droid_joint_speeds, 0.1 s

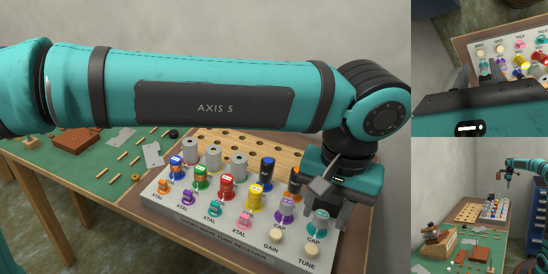R joints 39 4 92 0 84 -56, 557 -401 190, 0 0 -100, -30 96 0, 43. Camera 187 -498 598, 55 58 -59, 72 -69 -1

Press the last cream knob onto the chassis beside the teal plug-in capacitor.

[0.00, 0.00, 0.00, 0.00, 0.00, 0.00, 0.61]
